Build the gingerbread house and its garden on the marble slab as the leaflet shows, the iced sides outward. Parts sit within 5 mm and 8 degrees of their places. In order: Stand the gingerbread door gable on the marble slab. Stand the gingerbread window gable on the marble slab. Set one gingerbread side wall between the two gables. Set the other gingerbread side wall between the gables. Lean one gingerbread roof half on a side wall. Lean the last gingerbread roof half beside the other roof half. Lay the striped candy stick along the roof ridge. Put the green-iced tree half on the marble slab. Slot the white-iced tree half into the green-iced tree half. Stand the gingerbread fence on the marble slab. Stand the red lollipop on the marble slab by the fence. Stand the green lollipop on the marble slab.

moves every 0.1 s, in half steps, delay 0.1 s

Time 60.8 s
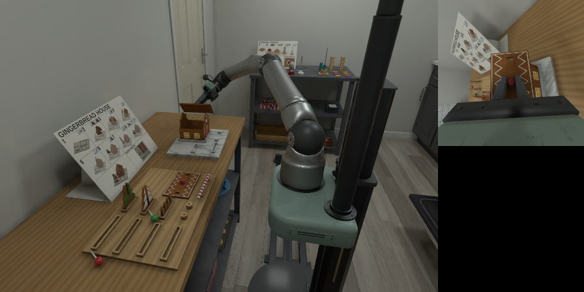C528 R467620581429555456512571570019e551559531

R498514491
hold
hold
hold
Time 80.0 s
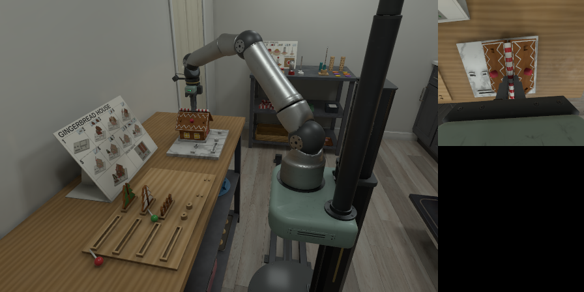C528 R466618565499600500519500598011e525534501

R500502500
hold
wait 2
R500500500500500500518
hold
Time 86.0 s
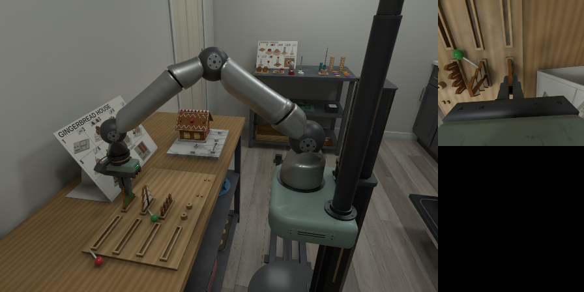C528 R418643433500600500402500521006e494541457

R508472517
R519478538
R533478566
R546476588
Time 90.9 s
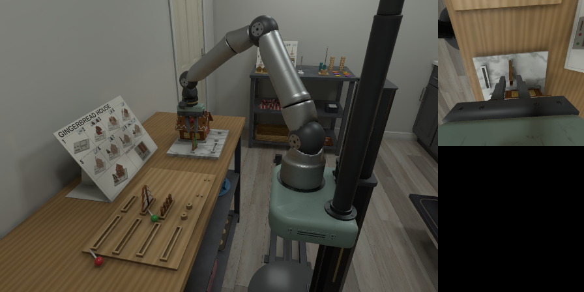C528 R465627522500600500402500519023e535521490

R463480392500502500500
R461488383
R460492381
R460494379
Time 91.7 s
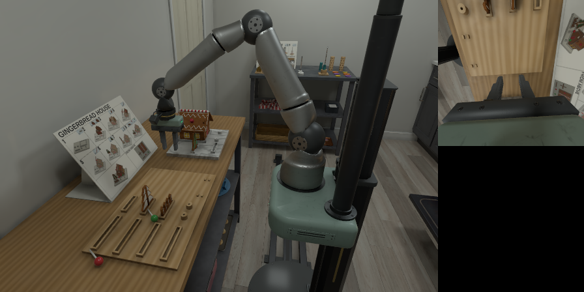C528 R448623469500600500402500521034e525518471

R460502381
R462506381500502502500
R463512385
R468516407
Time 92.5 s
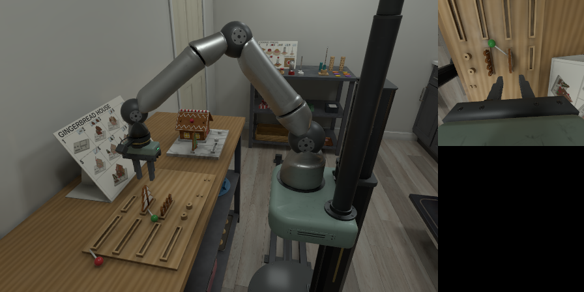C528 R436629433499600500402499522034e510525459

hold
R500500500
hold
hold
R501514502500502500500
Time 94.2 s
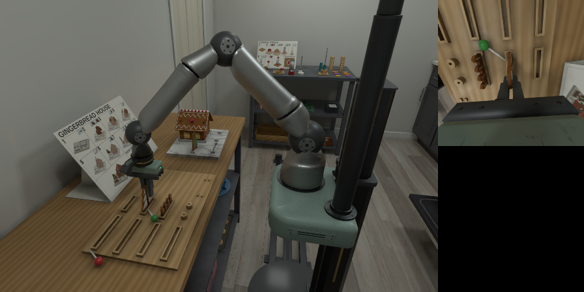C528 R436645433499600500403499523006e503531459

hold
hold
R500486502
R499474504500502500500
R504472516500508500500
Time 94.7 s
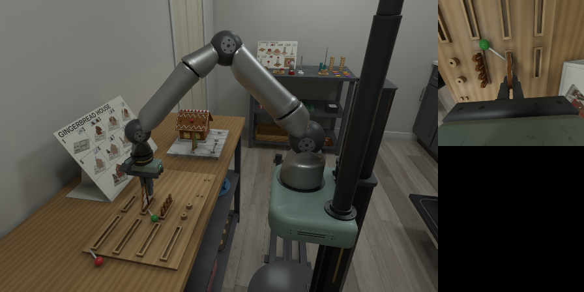C528 R436642434499600500403500524006e505530459

R513476532500514500500
R523474557500526500500
R531468580500538500500
R537462598500546500500
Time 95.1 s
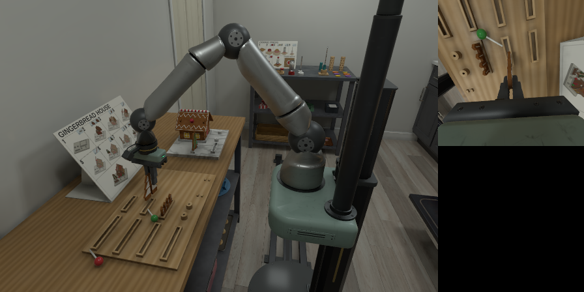C528 R440636446499600500409499542006e512524462

R541460609500550498500
R543460614500552498500
R543462614500552500500
R544462612500552500500
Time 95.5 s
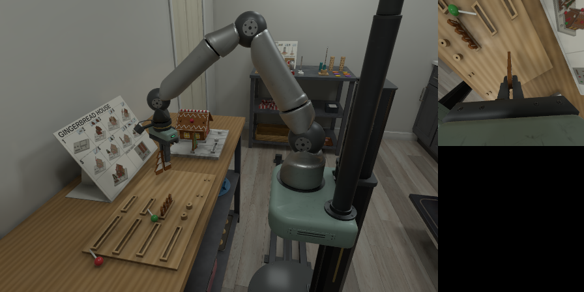C528 R448628467499600500429499571006e522518466

R542462612500552500500
R542462612500552498500
R542462614500552498500
R542464614500552500500e529494524
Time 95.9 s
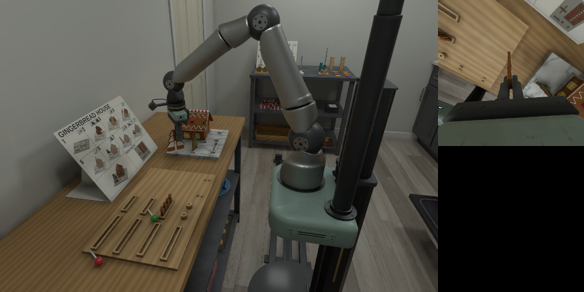C528 R459618496500600500468500595006e533514470

R543468614500552500500
R542482612500550500500
R539496600500546500500
R531508580500538500500
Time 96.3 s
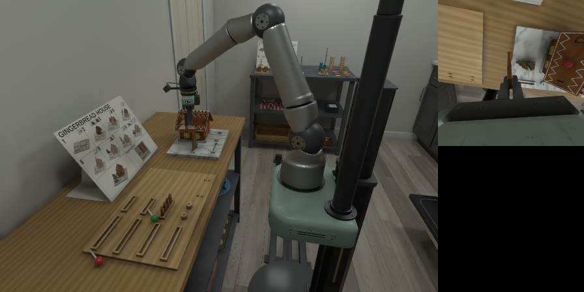C528 R468614520499600500506500600006e536514476

R521514557502526500500
R511522530502514499500
R503524511
R500516502500502500500
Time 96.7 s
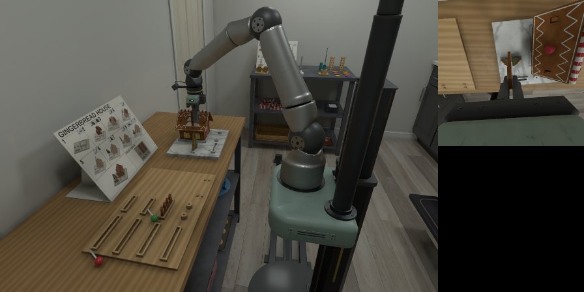C528 R471618528500600500519500598006e535516479

R500506500
hold
R500500500
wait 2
R500506500
R502514500500498502500
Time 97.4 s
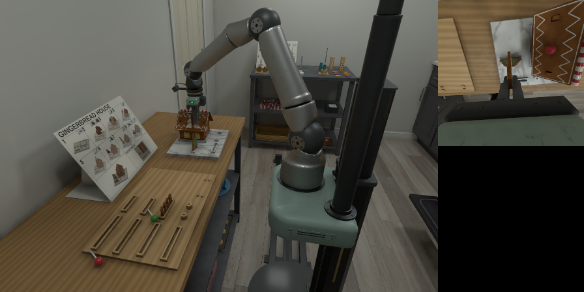C528 R471619528500600500519500598006e534516480

R502522500
R500526500
R498530500
R500534500
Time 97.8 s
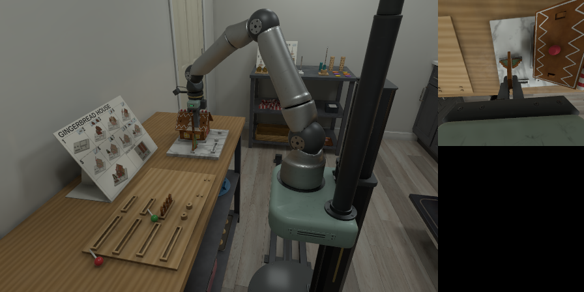C528 R471623528499600500518500598006e533517481

R502536500
R500536500
R500534500
R500536500
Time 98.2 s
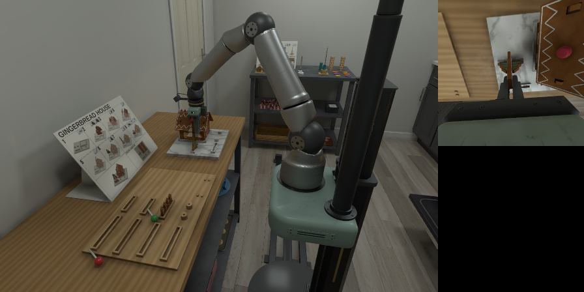C528 R471631528499600500518500598006e531520484

R500536500
R500534500
R500532500
R500526500
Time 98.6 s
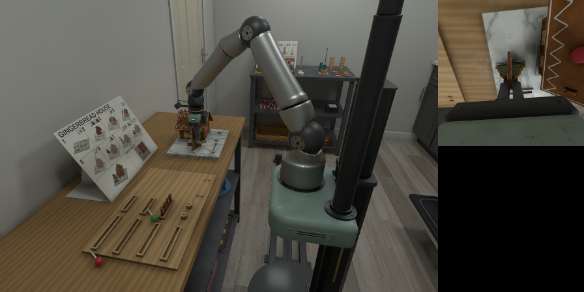C528 R472639528499600500518500598006e528522486

R500516500
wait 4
R500502500500500500517
hold
hold
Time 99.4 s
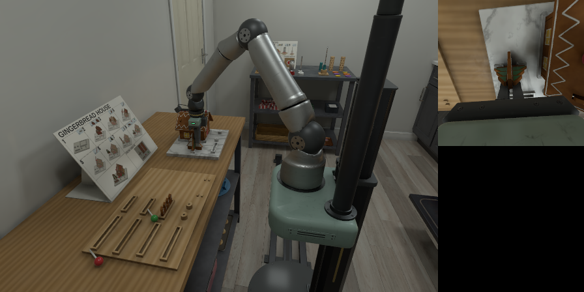C528 R472643528499600500518500598006e526524488

hold
hold
hold
hold
hold
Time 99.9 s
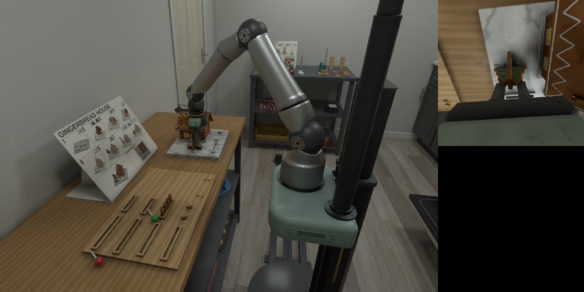C528 R472643528499600500518500598023e526524488

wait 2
R500484500
R500466500
R500444498
R498430491500496500511
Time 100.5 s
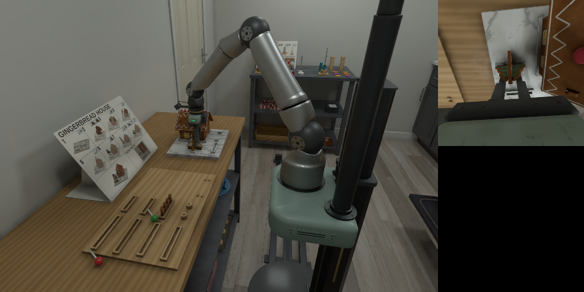C528 R472638528499600500518500598023e528522486

R494434474500488500500
R491450452500480500500
R484464424500468500500
R482472401500458500500
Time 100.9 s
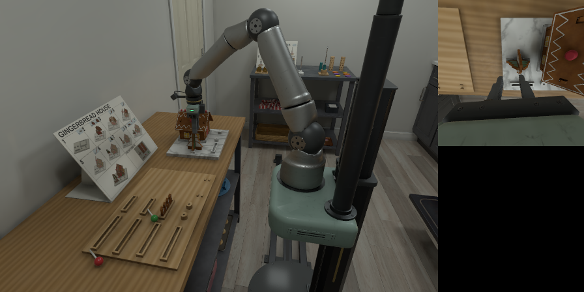C528 R469624517499600500503500600034e534515477

R479488387499452498500
R478504383499450498500
R476516381500450500500
R476520381500448500500
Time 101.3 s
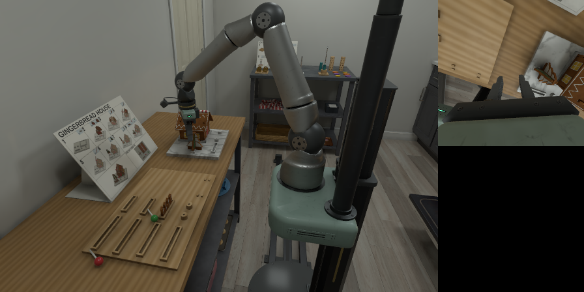C528 R465624492499600500465500594034e535512469

R476520381500448500500
R476522381498450500500
R476520381498450500500
R476522383500450500500
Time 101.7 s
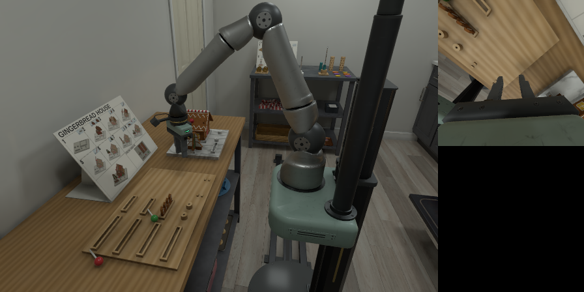C528 R460628468500600499435500576034e532513465

R476522383500450500500
R478522383500450500500
R479526387500452500500e454522486
R478528398500456500500e452526486
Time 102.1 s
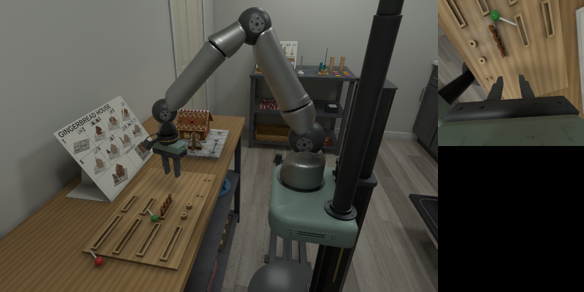C528 R454634439500600500409500542034e521517459

R483524421498466500500
R490520442498476501500
R496522468500486502500
R497522487500494500500
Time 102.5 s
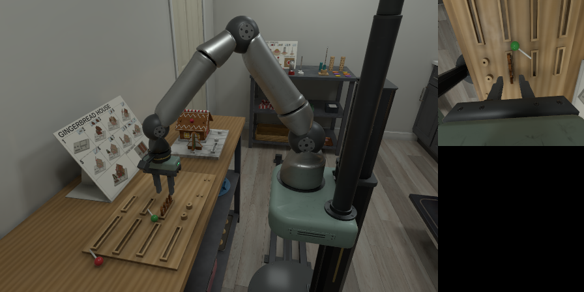C528 R452638426500600500403500524034e515521457

R499514498
R500504500
hold
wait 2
R500508500
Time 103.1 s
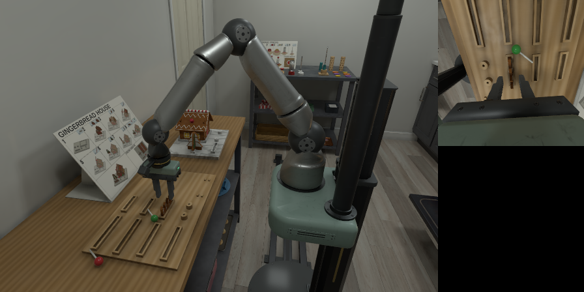C528 R452641425500600500403500522034e513522456

R499520498501500502500
R499532498
R500538500
R501534502
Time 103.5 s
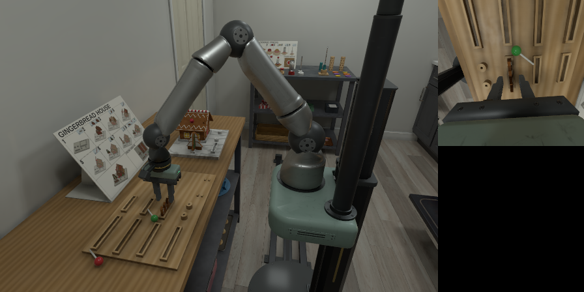C528 R452646425499600500403499522034e509525455

R500524500
R500510500
hold
hold
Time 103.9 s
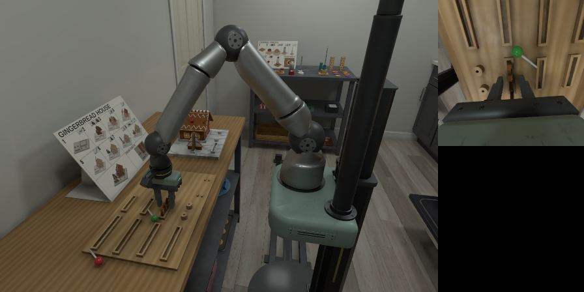C528 R452650425499600500403499522034e507526455

R500500500500500500466
hold
hold
hold
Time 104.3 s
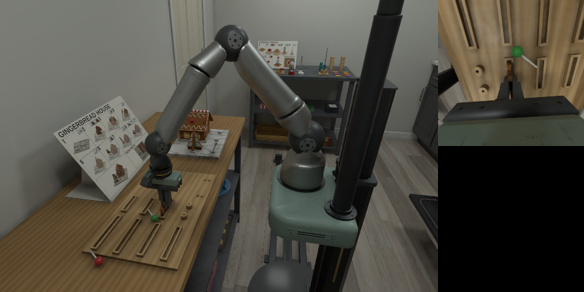C528 R452650425499600500403499522006e507526455

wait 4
R500488500
R501476502
R506474516
R511478532
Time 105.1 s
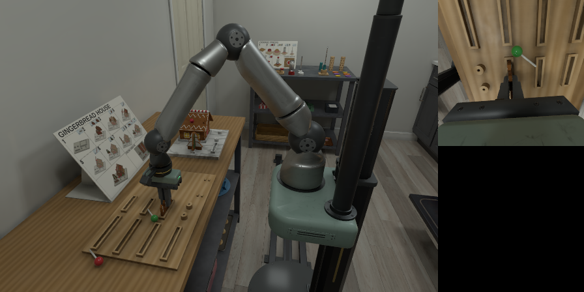C528 R452648425499600500403499522006e509525455

R521478557
R531478580500498500500
R537480598
R539484607
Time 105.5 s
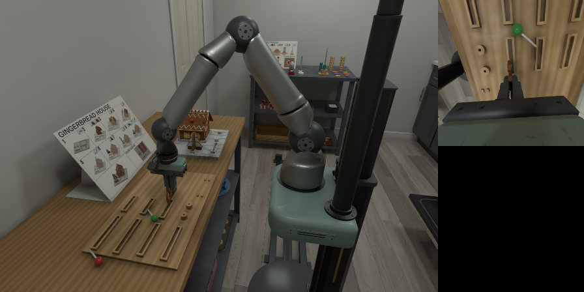C528 R457642440499600500402499522006e520519463

R541488609
R541490609500498500500
R541492609
R542494610
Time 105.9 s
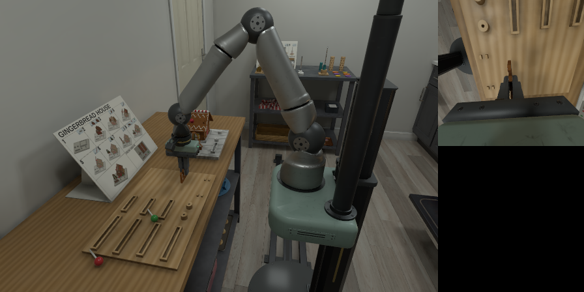C528 R466639464499600500402499521006e531515471

R542492610500500498500
R541492609500498498500
R541494609
R541494609
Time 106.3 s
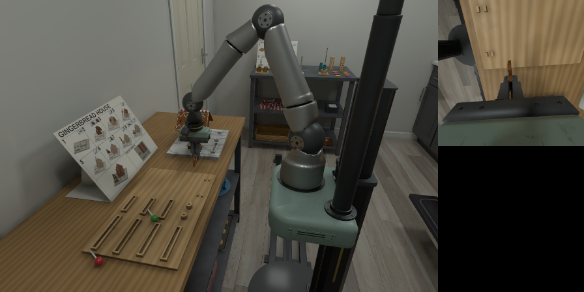C528 R475638489500600500402500520006e539514478

R541496609
R541500609
R541508607500498500500
R539514599
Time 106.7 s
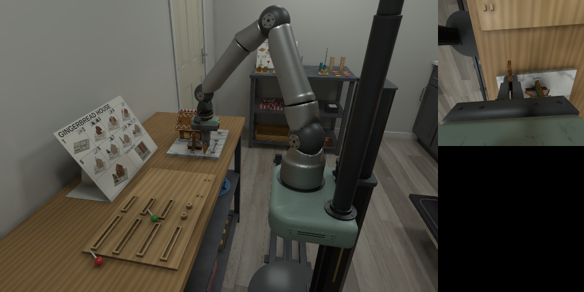C528 R484637513500600500402500520006e544516487

R530516578
R519518554
R511522530
R503524511
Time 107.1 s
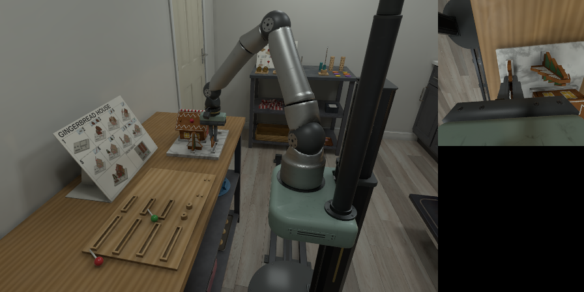C528 R490641529499600499402500519006e545520494

R500514502
hold
R500500500
hold
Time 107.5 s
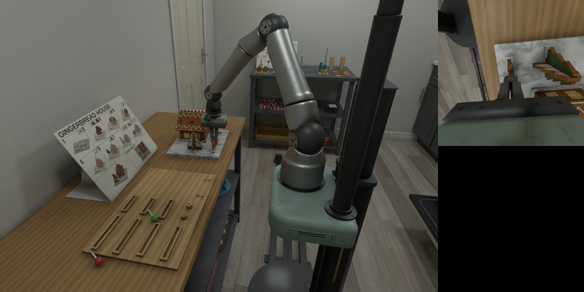C528 R491644529499600500402499519006e545521495

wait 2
R500504498
R500510498500500498500
R500514500
R500512502
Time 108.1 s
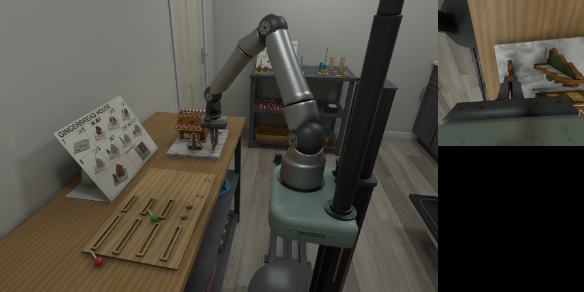C528 R491646529500600500402500519006e544521496

R502514500
R500516500
hold
R500502500
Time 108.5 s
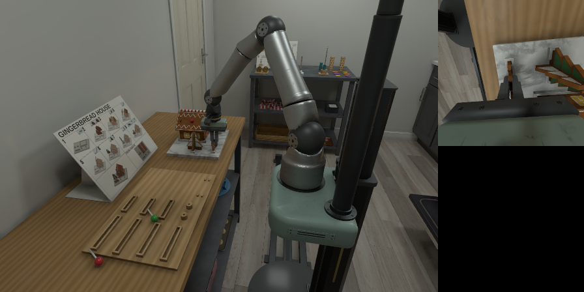C528 R491648529500600500402500519006e542523497

hold
hold
hold
R500502500500500500517
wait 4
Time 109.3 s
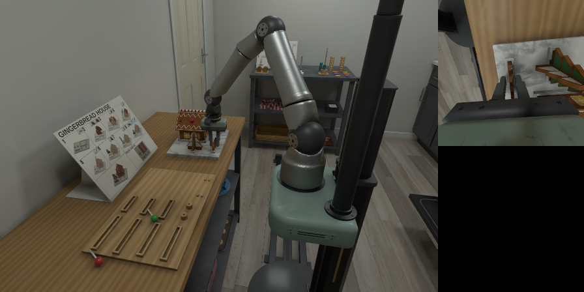C528 R491648529500600500402500519023e543523497

hold
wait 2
R500486500
R499470498
R496460491
